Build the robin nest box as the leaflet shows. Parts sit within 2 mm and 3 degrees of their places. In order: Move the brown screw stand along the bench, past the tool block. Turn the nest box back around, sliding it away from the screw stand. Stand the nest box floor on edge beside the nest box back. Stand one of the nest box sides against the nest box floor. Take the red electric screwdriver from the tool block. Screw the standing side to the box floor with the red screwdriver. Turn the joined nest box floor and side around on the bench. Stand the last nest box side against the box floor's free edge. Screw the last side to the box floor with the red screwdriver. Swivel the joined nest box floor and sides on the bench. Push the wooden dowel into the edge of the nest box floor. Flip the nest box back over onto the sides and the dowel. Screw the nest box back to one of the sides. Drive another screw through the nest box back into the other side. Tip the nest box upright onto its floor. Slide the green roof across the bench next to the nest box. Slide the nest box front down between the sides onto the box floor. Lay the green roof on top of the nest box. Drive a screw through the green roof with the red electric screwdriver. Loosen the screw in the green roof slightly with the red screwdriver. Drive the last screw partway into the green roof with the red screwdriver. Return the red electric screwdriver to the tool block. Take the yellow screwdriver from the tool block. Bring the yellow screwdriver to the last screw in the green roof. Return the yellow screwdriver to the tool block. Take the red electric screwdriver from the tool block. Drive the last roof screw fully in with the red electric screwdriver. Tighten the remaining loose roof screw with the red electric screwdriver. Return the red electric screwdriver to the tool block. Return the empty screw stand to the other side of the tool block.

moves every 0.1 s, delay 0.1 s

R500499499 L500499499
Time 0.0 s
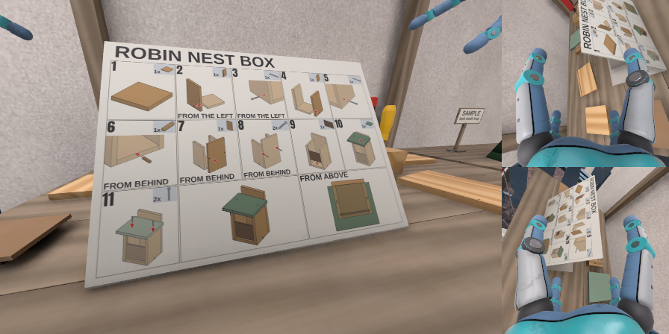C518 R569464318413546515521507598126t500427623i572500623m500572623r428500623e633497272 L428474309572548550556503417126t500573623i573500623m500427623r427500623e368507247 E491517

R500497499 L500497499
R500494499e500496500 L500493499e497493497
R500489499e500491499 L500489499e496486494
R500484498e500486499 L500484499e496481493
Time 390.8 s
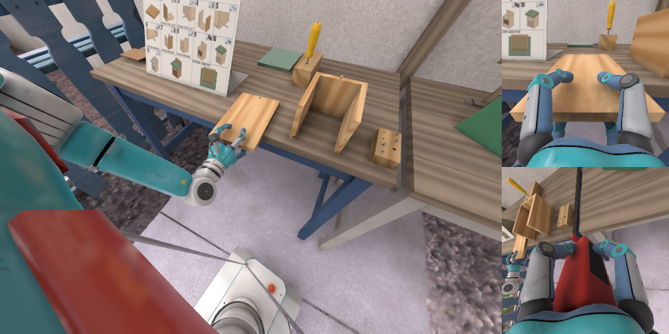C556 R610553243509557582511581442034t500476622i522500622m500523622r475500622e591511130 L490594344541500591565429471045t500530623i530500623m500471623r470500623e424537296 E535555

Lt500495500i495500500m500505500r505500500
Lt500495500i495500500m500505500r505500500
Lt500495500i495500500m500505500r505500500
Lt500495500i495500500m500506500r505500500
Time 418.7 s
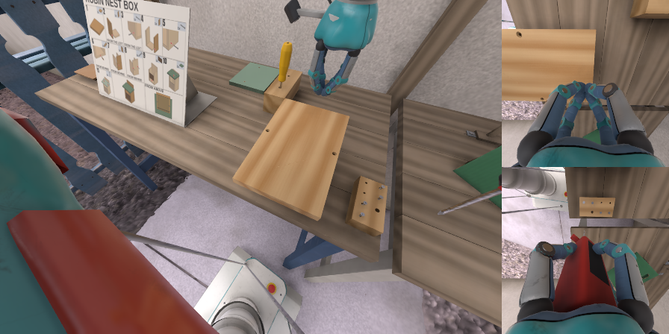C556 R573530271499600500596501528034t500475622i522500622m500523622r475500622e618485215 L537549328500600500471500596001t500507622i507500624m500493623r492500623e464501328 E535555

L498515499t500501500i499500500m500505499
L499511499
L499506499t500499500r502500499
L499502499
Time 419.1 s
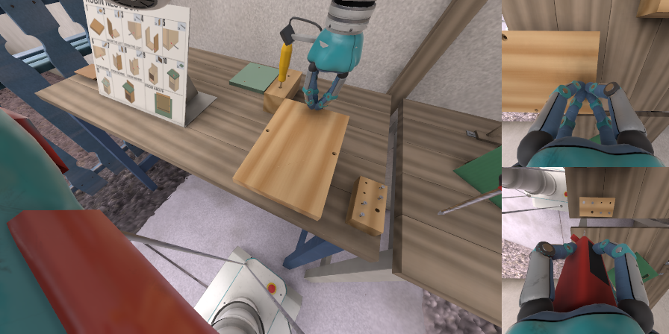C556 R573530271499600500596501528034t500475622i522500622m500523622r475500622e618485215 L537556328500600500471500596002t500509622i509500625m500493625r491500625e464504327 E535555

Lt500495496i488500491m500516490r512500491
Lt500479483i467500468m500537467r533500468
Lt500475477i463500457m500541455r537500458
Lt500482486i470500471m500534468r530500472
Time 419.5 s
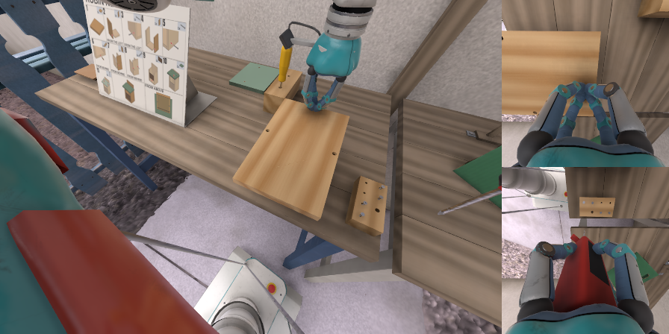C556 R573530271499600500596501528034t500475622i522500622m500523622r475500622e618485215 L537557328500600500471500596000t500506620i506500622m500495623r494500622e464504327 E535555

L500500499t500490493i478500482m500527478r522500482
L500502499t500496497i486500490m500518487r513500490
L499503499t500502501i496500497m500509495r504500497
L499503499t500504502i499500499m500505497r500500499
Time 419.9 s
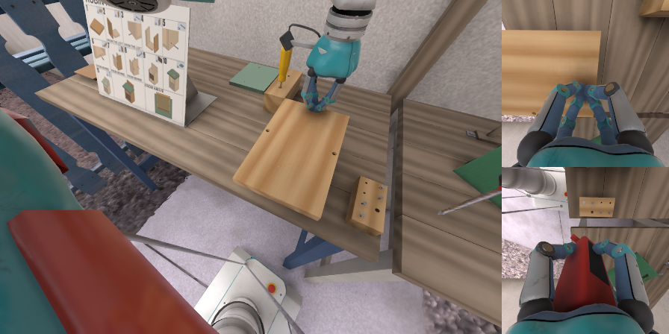C556 R573530271499600500596501528034t500475622i522500622m500523622r475500622e618485215 L537558328500600500471500596000t500506619i507500622m500495623r493500622e464504327 E535555

L499503499i499500499m500505497
L499498499r502500499
hold
Lt500499500
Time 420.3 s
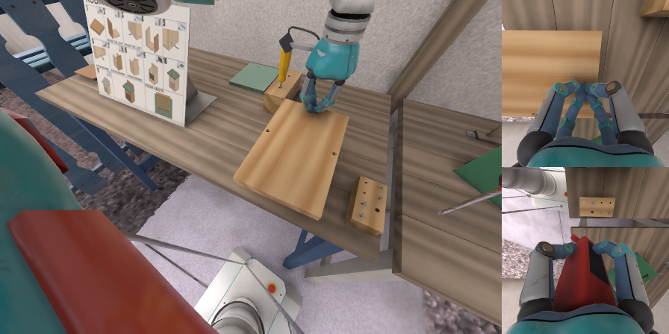C556 R573530271499600500596501528034t500475622i522500622m500523622r475500622e618485215 L537558328500600500471500596000t500509621i509500623m500496623r491500622e464504327 E535555

hold
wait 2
Lt500492496i487500491m500514490r513500491
Lt500477484i468500468m500533467r532500469
Lt500469471i461500446m500540443r539500447
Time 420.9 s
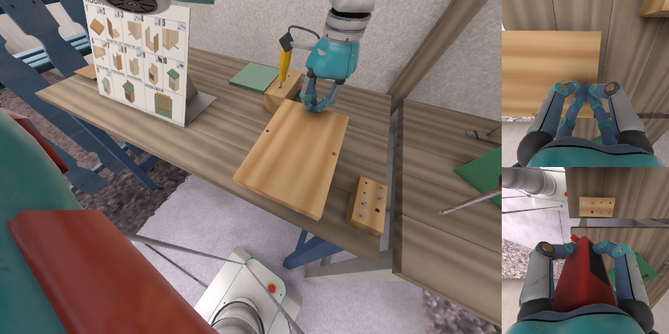C556 R573530271499600499596501528034t500475622i522500622m500523622r475500622e618485215 L537558328500600500471500596000t500506620i507500621m500497622r493500620e464504327 E535555

Lt500475478i466500460m500537456r534500461
Lt500482484i472500471m500532467r528500472
L500501500t500488490i478500481m500525477r522500481
L500502500t500494495i485500489m500518486r515500489
L499503499t500500499i493500496m500508494r506500496
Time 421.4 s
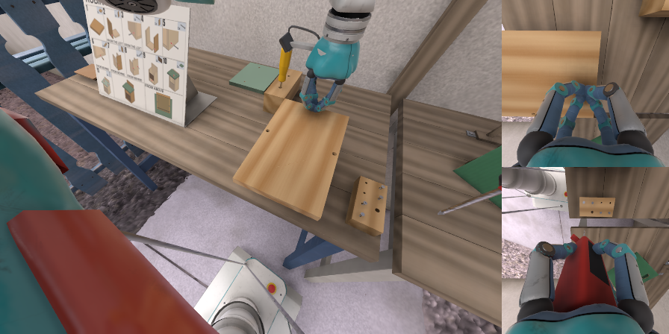C556 R573530271499600500596501528034t500475622i522500622m500523622r475500622e618485215 L537558328500600500471500596000t500505619i507500619m500497621r493500619e464504327 E535555

L499503499t500505502i500500501m500501499r499500501
L499505499
L499506499m500501500
L499507498500500501500t500493497i489500493m500510493r511500493
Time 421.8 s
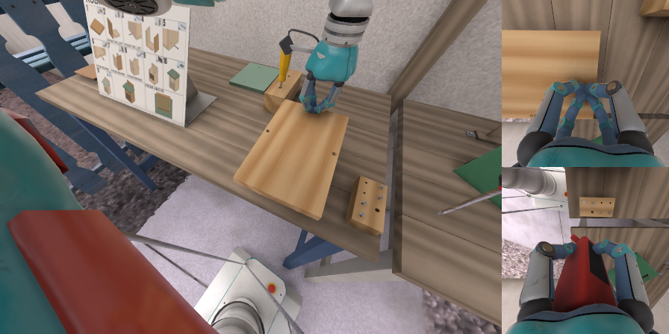C556 R573530271499600500596501528034t500475622i522500622m500523622r475500622e618485215 L537559328501600500471500596000t500509620i509500621m500497621r491500621e464505327 E535555

L498508498t500478484i468500471m500530470r532500471
L498509499t500468469i459500446m500539445r542500446
L498510500t500469468i458500443m500540442r542500444
L498511500i458500444r542500445
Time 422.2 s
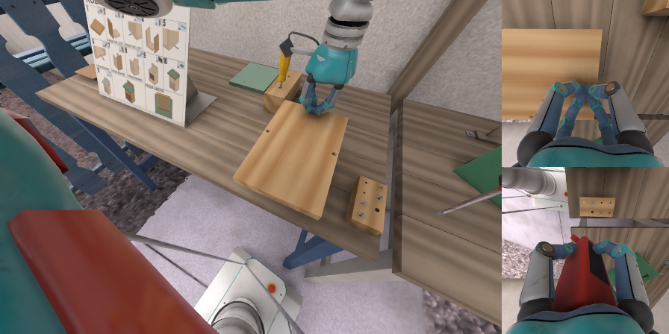C556 R573530271499600500596501528034t500475622i522500622m500523622r475500622e618485215 L537560328500600500471500596000t500505618i507500619m500498619r493500619e464505327 E535555

L498512500i457500444
L498514500m500541443r543500444
L498516500
L498518500i456500444
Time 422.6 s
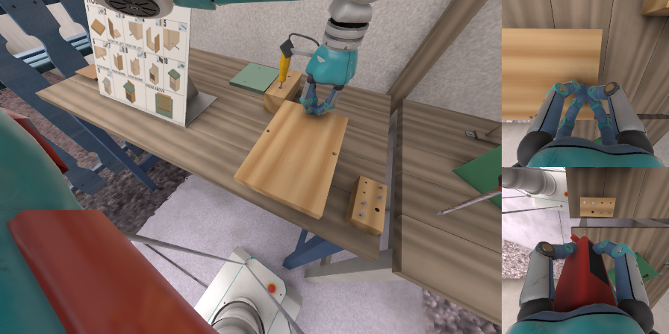C555 R573530271499600500596501528034t500475622i522500622m500523622r475500622e619486215 L538560329501600500471500596000t500505618i506500619m500498619r494500619e465505327 E535555

L498520500t500470470r544500444
L501500502500500500500
hold
Lt500470469i456500441m500542440r544500441
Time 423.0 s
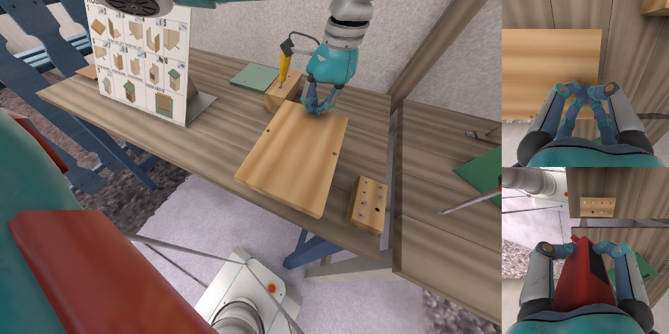C556 R573530271499600500596501528034t500475622i522500622m500523622r475500622e618485215 L538559329501600500471500596000t500504619i506500621m500498620r494500621e465505326 E535555

Lt500470469i455500440m500542439r544500440
hold
Lt500471469i456500440r543500440
Lt500473473i458500446m500540445r542500446
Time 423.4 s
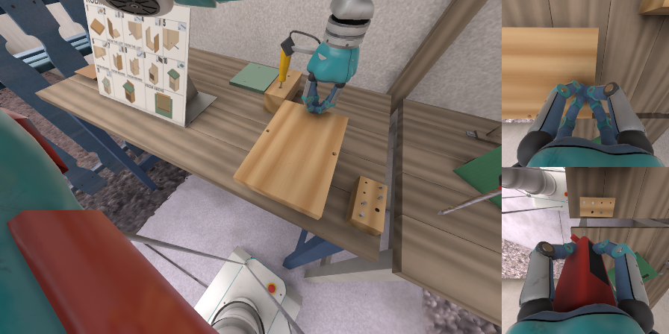C556 R573530271499600500596501528034t500475622i522500622m500523622r475500622e618485215 L538560329501600501471500596000t500504619i506500621m500498621r494500621e465505326 E535555

Lt500477478i460500456m500538455r539500456
Lt500482484i465500467m500533466r535500467
Lt500487489i471500476m500528475r529500476
Lt500493494i479500485m500520485r521500485
Lt500499497i487500492m500512492r512500492
Lt500505501i497500499m500502499r503500499
Li498500499m500501499r502500499
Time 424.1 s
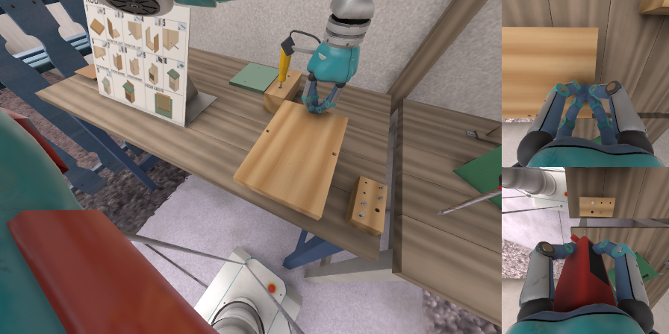C556 R573530271499600500596501528034t500475622i522500622m500523622r475500622e618485215 L538559329501600501471500596000t500509619i507500621m500497621r492500621e465505326 E535555

L498500499i498500499m500501499r502500499
L497494499t500494497i488500492m500511491r512500492
L493487499t500478484i469500469m500531468r532500469
L486479500500500498500t500468470i460500443m500538442r540500443
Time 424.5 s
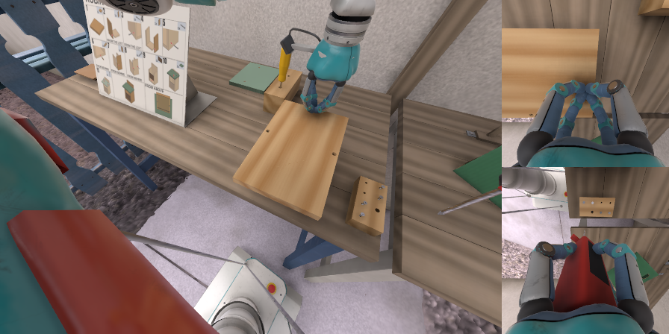C556 R573530271499600499596501528034t500475622i522500622m500523622r475500622e618485215 L537557328501600500471500596000t500506618i507500620m500497620r493500620e463504327 E535555

L475478501499500494500t500472472m500537444
L463482502499500491500t500478480i464500457m500535456r535500457
L453488503500500489500t500483485i468500467m500530466r531500467
L447494503500500488500t500489491i473500477m500525476r526500477
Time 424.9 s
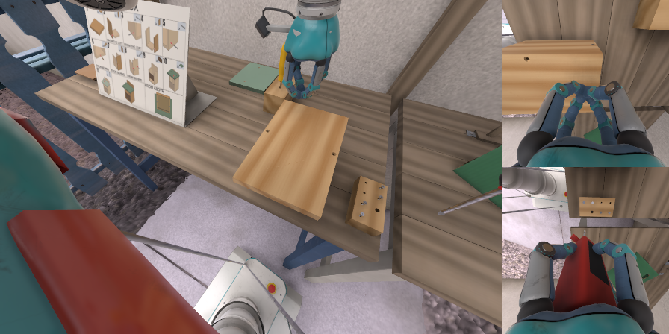C556 R573530271499600499596501528034t500475622i522500622m500523622r475500622e618485215 L523550330513599500471504596000t500504617i506500620m500498619r494500620e444505332 E535555

L444499503500500487500t500494495i480500485m500518484r520500485
L443504502500500486500t500500499i488500493m500510492r512500493
L444508501501500486500t500506503i497500499m500501499r503500499
L445513501501500486500t500507504i499500501m500499501r501500501
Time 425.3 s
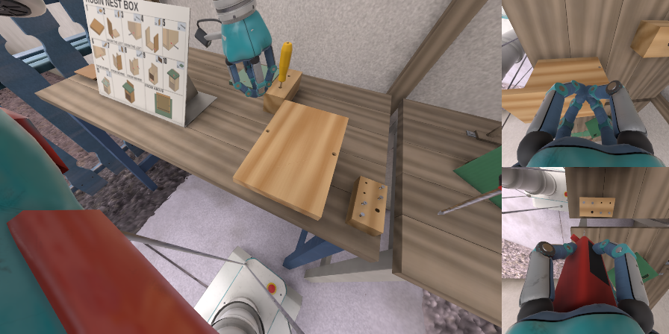C556 R573530271499600499596501528034t500475622i522500622m500523622r475500622e618485215 L502551332530595500472509596000t500507617i507500620m500496619r493500620e418505329 E535555

L449515500500500487500i498500500
L455514500500500488500t500495497i487500492m500510493r512500492e445486468
L465511500500500491500t500477484i468500469m500529470r532500469
L476508500500500494500t500467469i460500443m500537444r539500443
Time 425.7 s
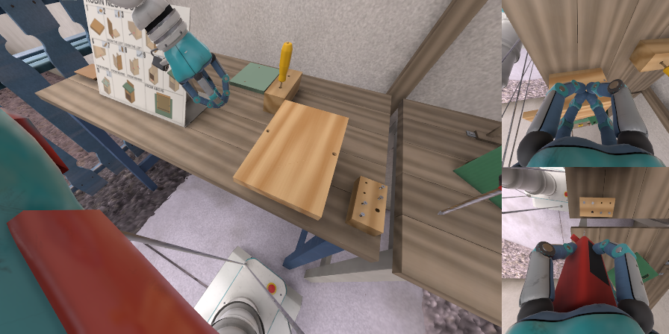C556 R573530271499600500596501528034t500475622i522500622m500523622r475500622e618485215 L481558332548588500474514596000t500507617i507500620m500496619r493500620e386499315 E535555

L487504500501500496500t500472473i462500445m500537447r538500446
L495501500t500478480i465500457m500534458r535500458
Lt500483485i469500468m500530468r531500468
Lt500488491i474500478m500525478r526500478
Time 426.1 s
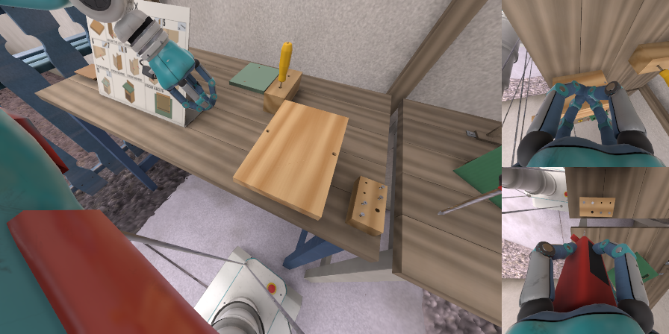C556 R573530271499600500596501528034t500475622i522500622m500523622r475500622e618485215 L477559333552586501475514596000t500504616i506500619m500496618r494500619e382497312 E535555

Lt500494495i481500486m500519486r519500486
Rt500539470i453501450m500453450r550501449 Lt500499499i488500493m500511493r511500493
Lt500505503i497500500m500502500r503500500
Lt500506503i499500501m500500501r501500501
hold
Lt500492495i483500488m500516489r517500488
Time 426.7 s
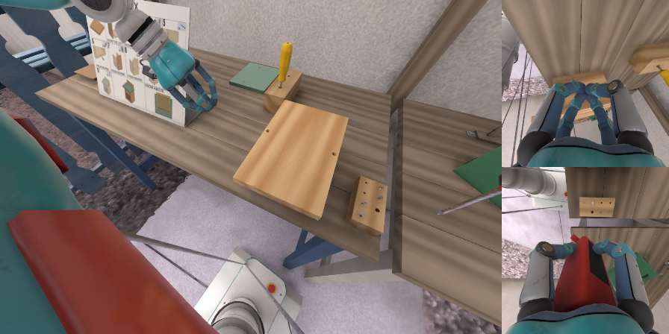C556 R573530271499600500596501528034t500475622i522500622m500523622r475500622e618485215 L477559333551586501475514596003t500511620i509500622m500494621r491500622e382497313 E535555

Lt500476482i465500463m500533465r534500464
L499499499t500467467i460500437m500539439r539500438
Lt500474475i462500447m500537448r538500448
Lt500479481i465500459m500534459r534500459
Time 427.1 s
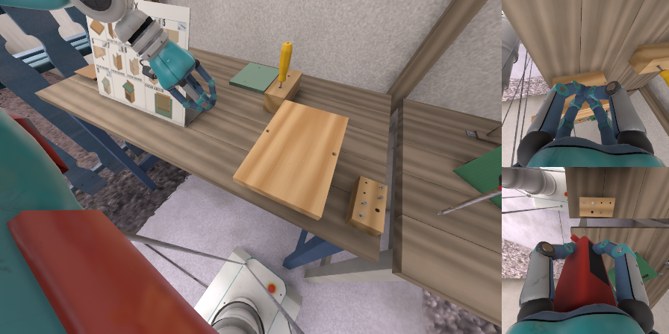C556 R573530271499600500596501528034t500475622i522500622m500523622r475500622e618485215 L477559333551586500475514596000t500504616i506500619m500496619r494500619e382497313 E535555

Lt500484487i470500470m500530470r530500470
Lt500489492i475500479m500524479r525500479
Lt500494496i482500487m500518487r518500487
Lt500500499i490500494m500510494r510500494
Lt500506503i499500501m500501501r501500501
Lt500506503i499500500m500500501r501500500
hold
Lt500488493i478500483m500520484r521500483
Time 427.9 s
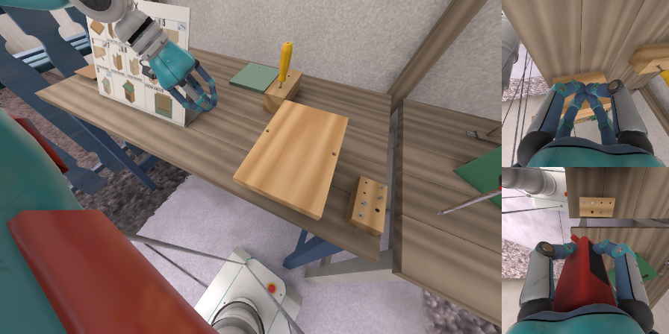C556 R573530271499600500596501528034t500475622i522500622m500523622r475500622e618485215 L477559333551586501475514596003t500510619i509500622m500494621r491500622e382497313 E535555

Lt500473478i463500458m500535459r536500459
Lt500468468i460500439m500538440r539500440
Lt500476477i463500452m500536453r537500453
Lt500481483i467500464m500533464r533500464
Lt500486488i472500473m500528473r528500474
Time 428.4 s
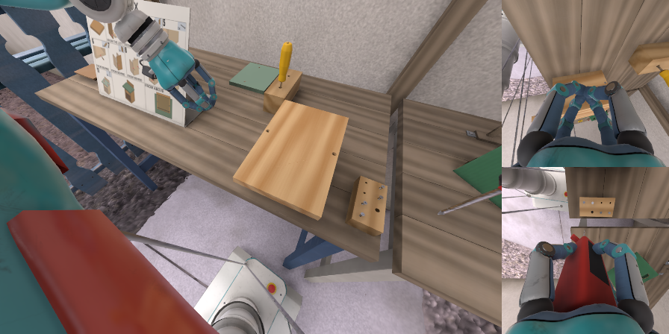C556 R573530271499600500596501528034t500475622i522500622m500523622r475500622e618485215 L477559333551586501475514596000t500505617i506500620m500496619r494500620e382497313 E535555

Lt500491493i478500483m500522483r522500483
Lt500497497i485500490m500515490r515500490
Lt500503501i493500497m500506497r506500497
Lt500506503i499500501m500500501r500500501
hold
Lr502500500
Lt500485490i474500478m500524479r525500479
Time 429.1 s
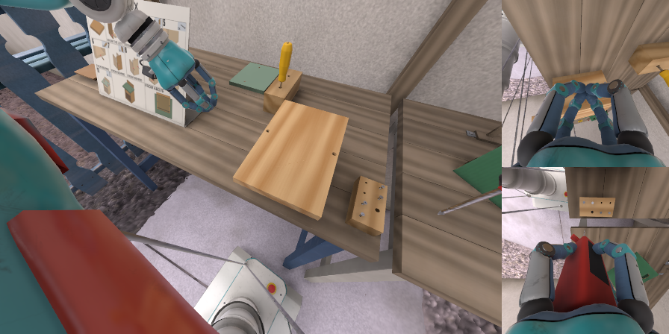C556 R573530271499600500596501528034t500475622i522500622m500523622r475500622e618485215 L477559333551586501475514596004t500511619i509500622m500494621r491500622e382497313 E535555

Lt500471475i461500452m500537453r538500453
Lt500469470i461500441m500538442r539500442
Lt500477479i464500454m500536455r536500455
R498499501 Lt500481482i467500461m500533462r533500462
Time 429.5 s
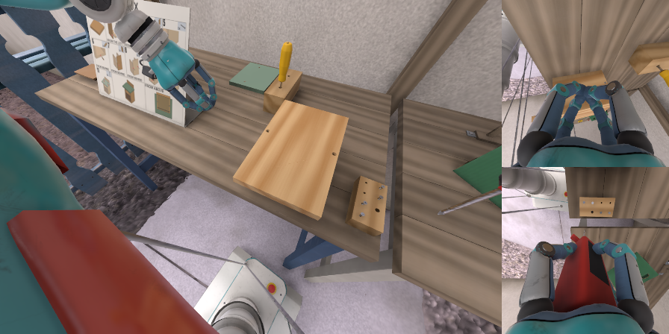C556 R573530271499600500596501528034t500475622i522500622m500523622r475500622e618485215 L477559333551586501475514596000t500504616i505500619m500496619r495500619e382497313 E535555

R495502504500499500500 Lt500499495i484500484m500515484r515500484
R491505509500498500500 Lt500527505i514500501m500486501r486500501
R487509516500497500500 Lt500540505i541500504m500457504r459500504
R483513521500496500500 Lt500537506i541500505m500458506r460500506
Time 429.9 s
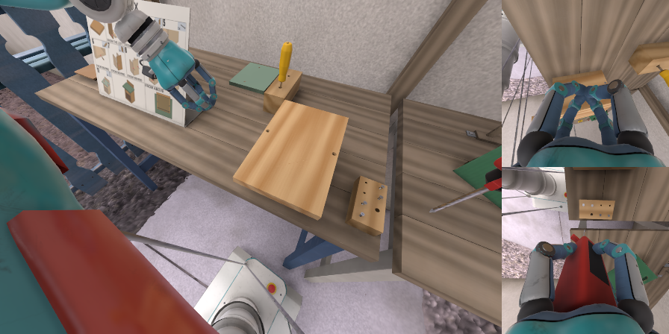C556 R571531273499600499596501529034t500475622i522500622m500523622r475500622e617486217 L477559333551586501475514596002t500509616i507500618m500494617r493500618e382497313 E535555

R480514521501496500500 Lt500519501i530500503m500469503r470500503
R482513519501496500500 Lt500505501i512500500m500488500r488500500
R487508514 Li502500500m500497500r497500500
R492504509500498500500 Lt500499501m500501500r501500500
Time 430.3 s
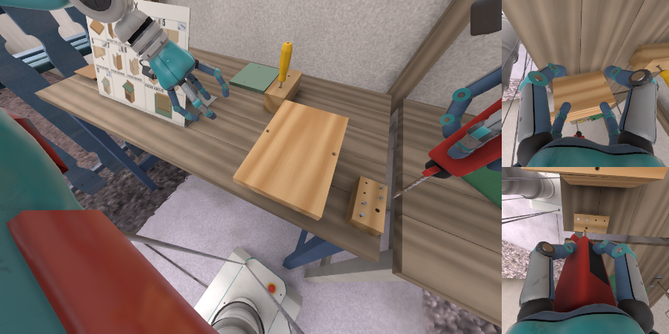C556 R564538282499600500594501535034t500475622i522500622m500523622r475500622e610489226 L477559333551586501475514596076t500544622i545500624m500455623r455500624e382497312 E535555

R496500504
Lt500499500i498500499
R500498499 Lm500501500r502500499
Lt500499500m500501500
Li499500500r501500500
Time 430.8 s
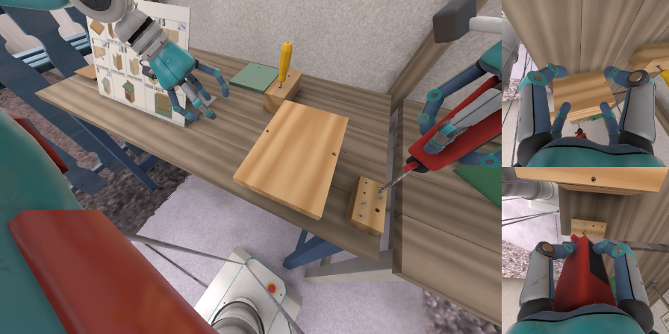C556 R562540285499600499593501537034t500475622i522500622m500523622r475500622e608490229 L477559333551586501475514596074t500543622i543500623m500456623r457500623e382497313 E535555

R499498499 Lm500501500r501500500
R499501499 Lm500501500
R498504499 Lt500499501m500502500
R498509497501500500500
R498513497
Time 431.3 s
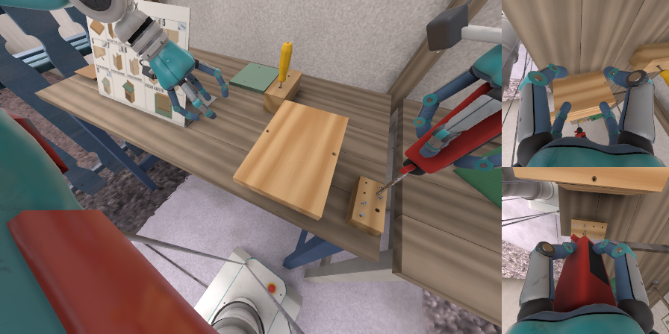C556 R561542284499600500593501537034t500475622i522500622m500523622r475500622e608491228 L477559333551586500475514596071t500542623i542500623m500458623r458500623e382497312 E535555

R500514497501500501500
R500512498
R500508499
R499503499
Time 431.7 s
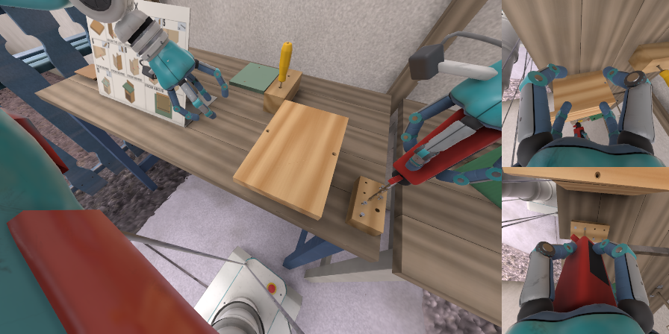C556 R561548284498600501593502537034t500475622i522500622m500523622r475500622e608494226 L477559333551586501475514596070t500542623i542500623m500458623r458500623e382497313 E535555

R499500499
hold
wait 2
R500499500
R500500500
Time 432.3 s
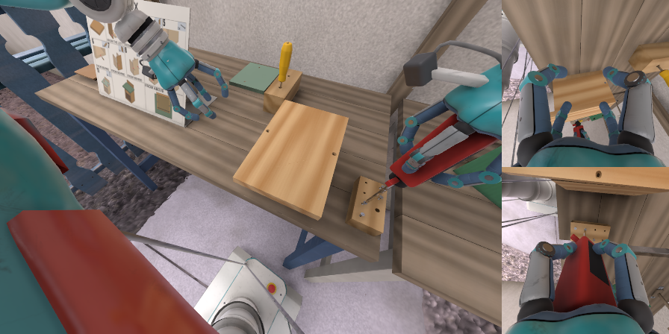C556 R561549283498600501593502537034t500475622i522500622m500523622r475500622e607495226 L477559333551586501475514596070t500542623i542500623m500458623r458500623e382497312 E535555

R500501499
R499501499
R499501499
R499498499
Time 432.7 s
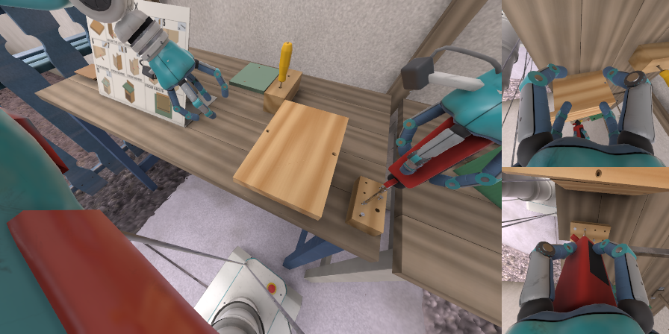C556 R561550284498600501593502537034t500475622i522500622m500523622r475500622e607495226 L477559333551586501475514596070t500542623i542500623m500458623r458500623e382497313 E535555

hold
hold
hold
hold
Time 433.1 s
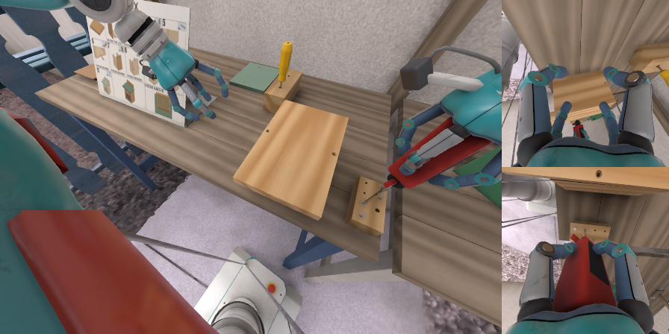C556 R561550283498600501593502537034t500475622i522500622m500523622r475500622e607495226 L477559333551586500475514596070t500542623i542500623m500458623r458500623e382497312 E535555

hold
hold
hold
hold
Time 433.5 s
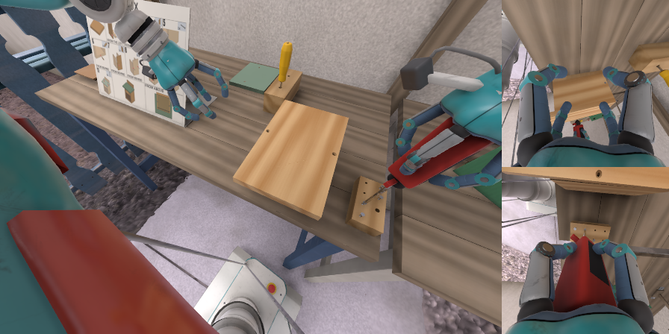C556 R561550283498600501593502537034t500475622i522500622m500523622r475500622e607495226 L477559333551586501475514596070t500542623i542500623m500458623r458500623e382497312 E535555

R500498499500503500500
R500499499500510500500
R500499501499516500500
R499499501499519500500
